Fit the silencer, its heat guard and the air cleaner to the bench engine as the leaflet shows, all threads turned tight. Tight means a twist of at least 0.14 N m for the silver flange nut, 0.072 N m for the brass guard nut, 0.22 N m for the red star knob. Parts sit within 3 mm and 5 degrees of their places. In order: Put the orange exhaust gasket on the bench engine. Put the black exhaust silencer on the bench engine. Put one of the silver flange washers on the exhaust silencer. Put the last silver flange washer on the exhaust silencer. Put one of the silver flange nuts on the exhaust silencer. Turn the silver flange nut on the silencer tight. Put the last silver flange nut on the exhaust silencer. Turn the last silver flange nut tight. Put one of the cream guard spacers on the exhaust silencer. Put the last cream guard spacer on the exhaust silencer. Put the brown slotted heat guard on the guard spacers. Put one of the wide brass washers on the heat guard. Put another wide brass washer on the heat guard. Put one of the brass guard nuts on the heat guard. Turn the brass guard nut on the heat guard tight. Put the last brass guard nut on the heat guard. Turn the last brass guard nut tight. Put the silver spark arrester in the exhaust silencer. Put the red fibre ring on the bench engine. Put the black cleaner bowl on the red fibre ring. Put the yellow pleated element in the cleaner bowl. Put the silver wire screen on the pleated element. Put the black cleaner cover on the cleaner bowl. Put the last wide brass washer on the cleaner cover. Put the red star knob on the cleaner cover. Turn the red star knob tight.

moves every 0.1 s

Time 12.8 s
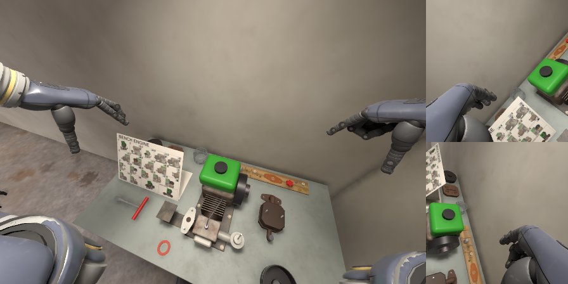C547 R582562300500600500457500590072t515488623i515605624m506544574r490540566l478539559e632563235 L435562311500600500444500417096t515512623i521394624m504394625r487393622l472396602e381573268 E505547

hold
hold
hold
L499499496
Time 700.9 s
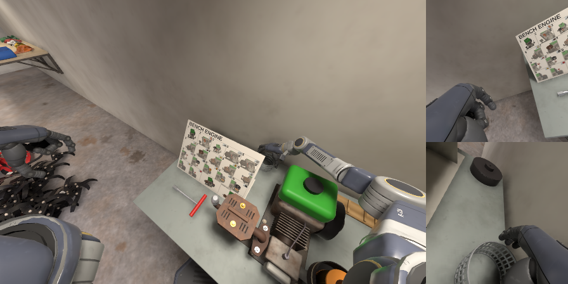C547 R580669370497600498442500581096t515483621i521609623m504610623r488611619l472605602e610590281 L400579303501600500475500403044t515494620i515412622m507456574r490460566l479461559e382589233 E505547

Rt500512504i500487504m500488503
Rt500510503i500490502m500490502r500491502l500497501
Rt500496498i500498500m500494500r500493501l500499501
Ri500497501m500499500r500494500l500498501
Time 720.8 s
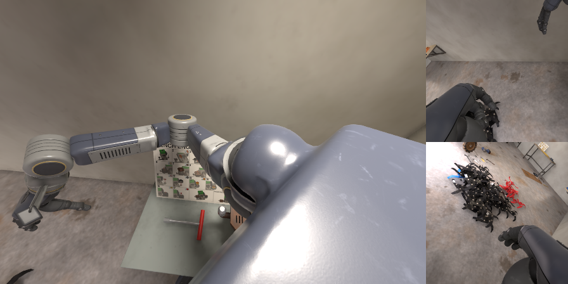C547 R393612274500600500409500458096t515485622i521609622m504609624r487610620l472607600e474582335 L389579173501600500574500433044t515494620i515412622m507456574r490460566l479461559e443589124 E442547

hold
hold
hold
hold
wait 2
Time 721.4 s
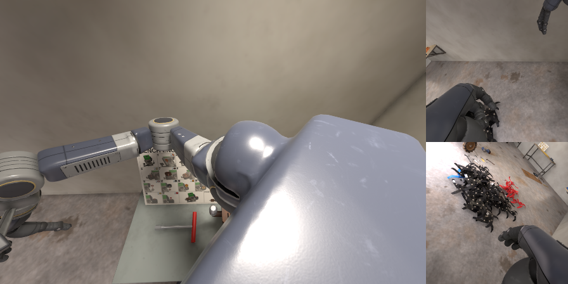C547 R390612264500600500413500451096t515485622i521609622m504609624r487610620l472607600e465582332 L394579163501600500579500439044t515494620i515412622m507456574r490460566l479461559e452589119 E438547

hold
R506495513500501500500t500508503i500492503m500492502r500491501l500492505
R511492527500503500500t500511503i500489503m500489502r500487501l500490506
R515492539500505500500t500511502i500490502m500489501r500489501l500491505
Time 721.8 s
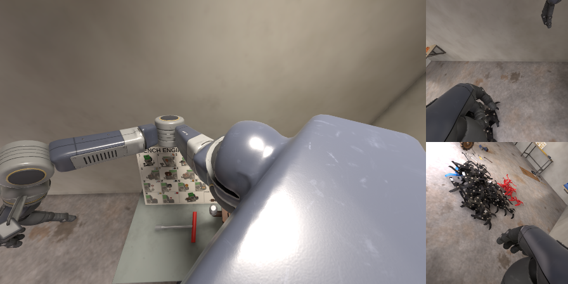C547 R392610272500600500412500453093t515493624i521601625m504601625r487600621l472599605e468582336 L394579163501600501579500439044t515494620i515412622m507456574r490460566l479461559e452589120 E438547

R517493546500506500500i500491501m500488500r500488500l501491504e529502522
R518494549500507500500i500487500m500488500r500487500l501490504e532501522
R518495549500507500500t500507500i500487500m500488500r500488500l500490503e534503520
R518496548500507500500t500513500i500488500m500489500r500494500l500492501e534504517
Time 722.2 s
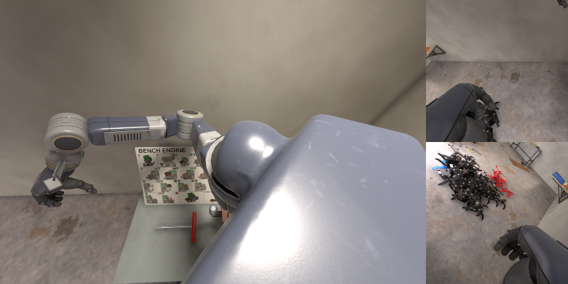C547 R400608294500600500407500463071t515500624i521586625m504587625r487586621l473587610e482583345 L394579163501600501579500439044t515494620i515412622m507456574r490460566l479461559e452589119 E438547

R518497548500508500500t500513500i500495500m500495500r500495500e533503514
R518497549500509500500t500501500m500499500l500498500e533502512
R518497549500509499500t500504500i500496500m500497500l500499500
R518498549500509499500i500499500m500498500
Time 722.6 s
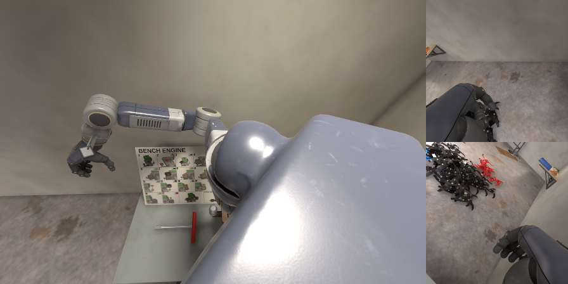C547 R406607313500600499403500474060t515507624i521582625m504583625r487582621l473584609e497585350 L394579163501600501579500439044t515494620i515412622m507456574r490460566l479461559e452589119 E438547

R518498549501509500500i500499500m500499500
R517498549501509500500t500508500i500497500m500498500e527501505
R517499549500509500500t500501500i500501500m501500500e525499504
R518499549500509500500i500501500e523500502
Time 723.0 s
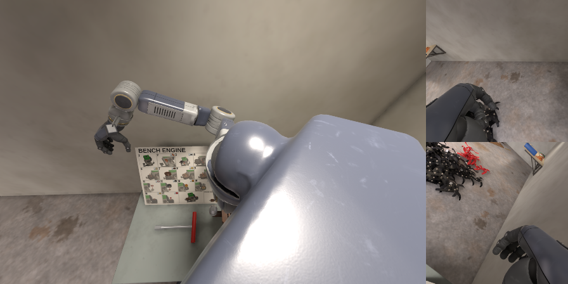C547 R414606337500600499401500490051t515514624i521580625m504581625r487582621l473584609e509586352 L394579163501600500579500439044t515494620i515412622m507456574r490460566l479461559e451589119 E438547

R518500549500509500500m500501500e521500501
R518501549500508500500e518501500
R518501548501508500500e515499500
R517502548501508500500e513499500
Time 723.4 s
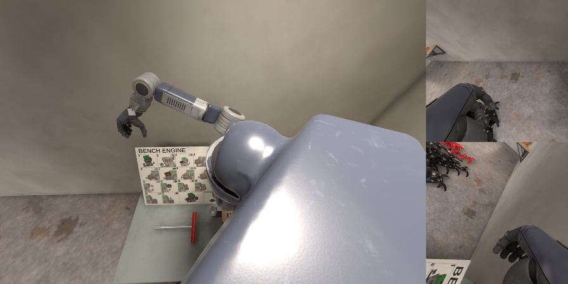C547 R422607359500600500400500503054t515512624i521581625m504581625r487582621l473584609e518586352 L394579163501600500579500439044t515494620i515412622m507456574r490460566l479461559e451589119 E438547

R517503548500507500500e511499500
R517505547500507500500e508499500
R516507544501506500500e506499500
R512510533501504500500
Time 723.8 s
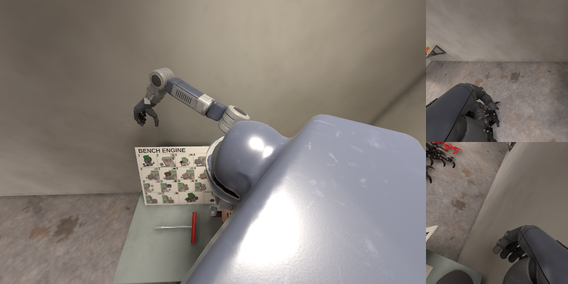C547 R429610379500600500401500512054t515512624i521581625m504581625r487582621l473584609e522586352 L394579163501600500579500439044t515494620i515412622m507456574r490460566l479461559e451589119 E438547

R509512521500503500500
R505508510
R502502503
hold
hold
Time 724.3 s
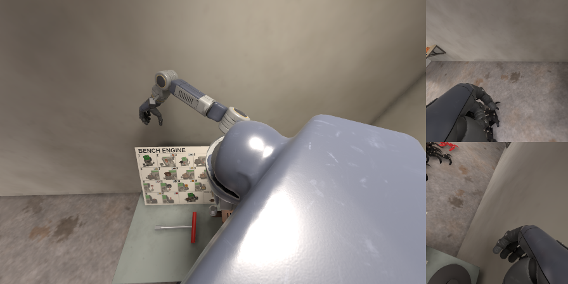C547 R430613384500600499401500514054t515512624i521581625m504581625r487582621l473584609e522587352 L394579163501600500579500439044t515494620i515412622m507456574r490460566l479461559e451589119 E438547

hold
hold
R501499499
hold
R501499499
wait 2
Re503493502
Re508481505
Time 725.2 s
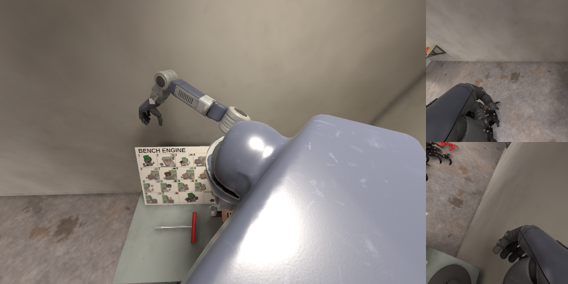C547 R430613383500600499401500514054t515512624i521581625m504581625r487582621l473584609e523586352 L394579163501600500579500439044t515494620i515412622m507456574r490460566l479461559e451589119 E438547

R501499499e510474506
Re510472505
Re509471504
Re507470503
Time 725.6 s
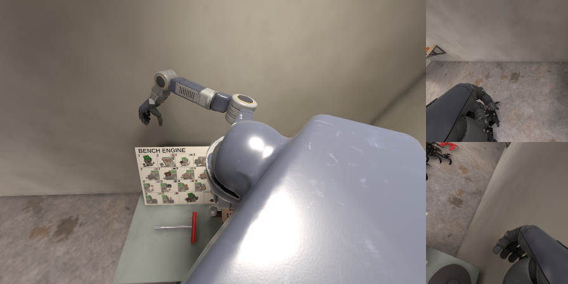C547 R430613383500600500401500514054t515512624i521581625m504581625r487582621l473584609e527574354 L394579163501600500579500439044t515494620i515412622m507456574r490460566l479461559e451589119 E438547

R501500499e505470502
Re502479501
hold
hold
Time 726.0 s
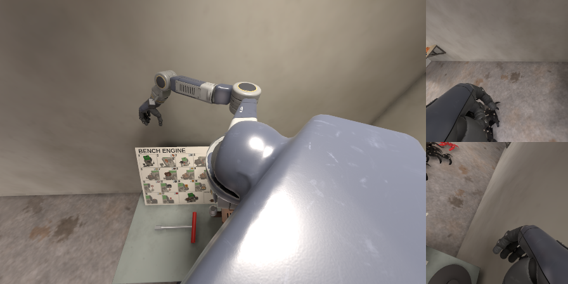C547 R430613383500600500401500514054t515512624i521581625m504581625r487582621l473584609e529565355 L394580163501600500579500439044t515494620i515412622m507456574r490460566l479461559e451589119 E438547

R501500500
hold
hold
R501505499
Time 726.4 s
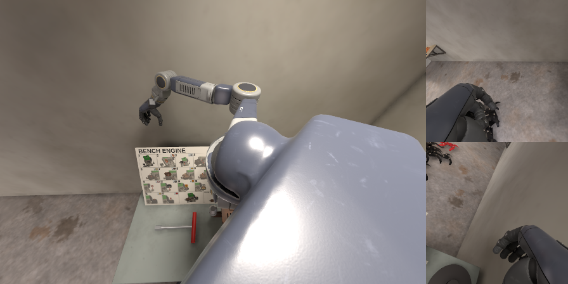C547 R430613383500600500401500514054t515512624i521581625m504581625r487582621l473584609e529565355 L394580163501600500579500439044t515494620i515412622m507456574r490460566l479461559e451589119 E438547

R501514499
R501522499e499508500
R500525499
R500526499501500500500
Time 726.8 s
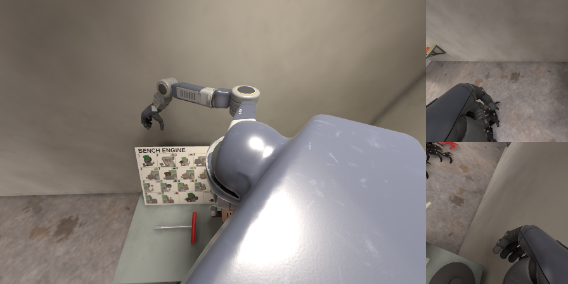C547 R430621383500600500401500514054t515512624i521581625m504581625r487582621l473584609e529568355 L394579163501600500579500439044t515494620i515412622m507456574r490460566l479461559e451588119 E438547

R500526499
R501527499
R501527500
R501526500e498512498
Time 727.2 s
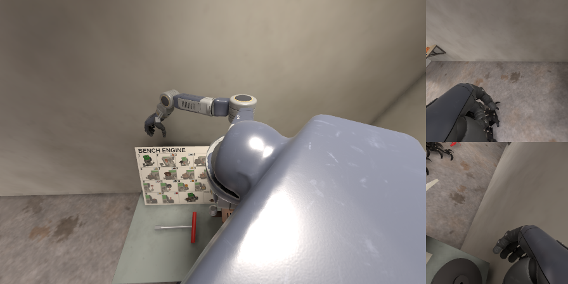C547 R430634383500600500401500514054t515512624i521581625m504581625r487582621l473584609e528576354 L394579163501600500579500439044t515494620i515412622m507456574r490460566l479461559e451588119 E438547

R501526499e497511498
R501527499e497514497
R501527500e496515497
R501527500e495515497
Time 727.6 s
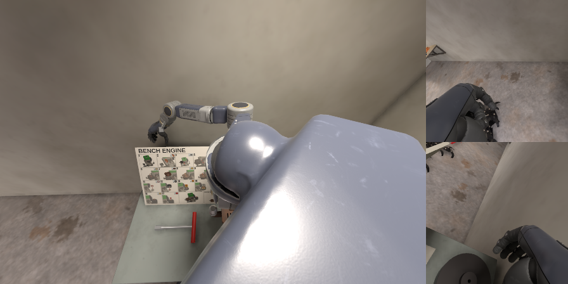C547 R430645383500600500401500514054t515512624i521581625m504581625r487582621l473584609e527582353 L394579163501600500579500439044t515494620i515412622m507456574r490460566l479461559e451589119 E438547

R501526500
R501525499
R501523499
R501520500
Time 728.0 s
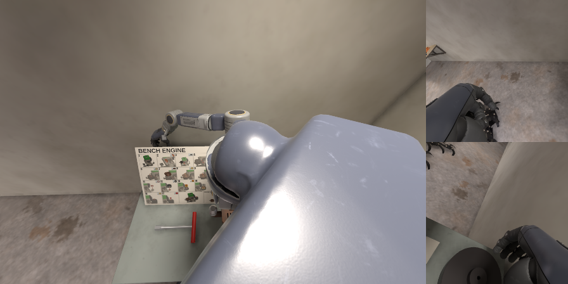C547 R430658383500600500401500514054t515512624i521581625m504581625r487582621l473584609e525589351 L394579163501600500579500439044t515494620i515412622m507456574r490460566l479461559e451589119 E438547

R500517500
R500511500
hold
hold
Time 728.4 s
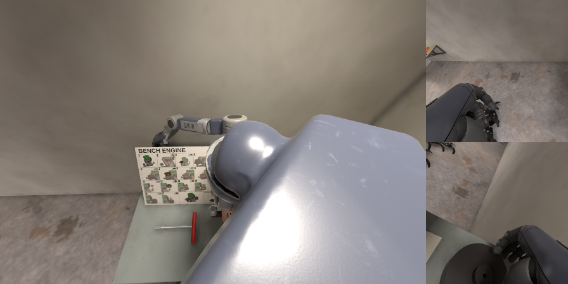C547 R430663383500600500401500514054t515512624i521581625m504581625r487582621l473584609e524592350 L394579163501600500579500439044t515494620i515412622m507456574r490460566l479461559e451589119 E438547

R502506500
R502514501e497505498
R501516500
R501515500
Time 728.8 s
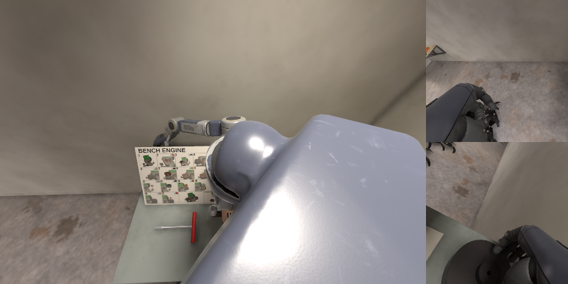C547 R430668383500600500401500514054t515512624i521581625m504581625r487582621l473584609e522594349 L394579163501600500579500439044t515494620i515412622m507456574r490460566l479461559e451588119 E438547

R501513500
R501510499
R501505499
hold
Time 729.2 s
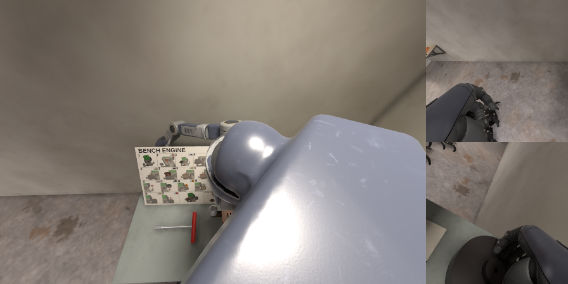C547 R430672383500600500401500514054t515512624i521581625m504581625r487582621l473584609e521597348 L394579163501600500579500439044t515494620i515412622m507456574r490460566l479461559e451588119 E438547

hold
Rt500504500i500496500m500496500r500496500l500496500
Rt500512500i500488500m500488500r500488500l500488500
Rt500512500i500488500m500488500r500488500l500488500
Rt500502500i500499500m500499500r500494500l500495500
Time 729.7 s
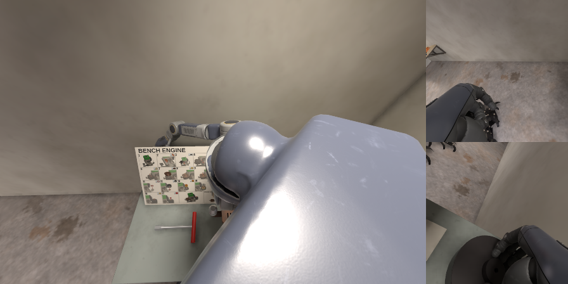C547 R430673383500600500401500514036t515521624i521572625m504572625r487572621l473574609e521597348 L394579163501600500579500439044t515494620i515412622m507456574r490460566l479461559e451588119 E438547

Rt500507499i500497500m500499500r500497500l500497500
Rt501512498i500494499m500497499
Rt501515497i500491498r500498500
Rt501510498m500495499r500495500l500496500
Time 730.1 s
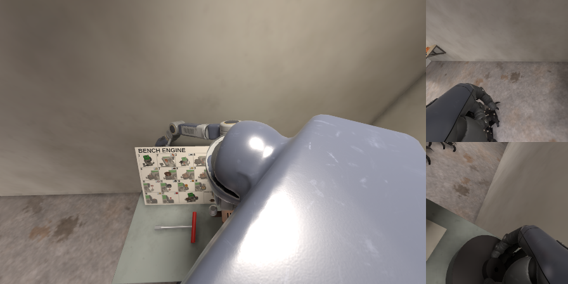C547 R430673383500600500401500514030t516526624i521570625m504571625r487569621l472571609e521597348 L394579163501600500579500439044t515494620i515412622m507456574r490460566l479461559e451588119 E438547

Rt500510498i499493499m500495499r500495500l500495500
hold
Rt500511498
R501500500t501512497i500493498m501495499
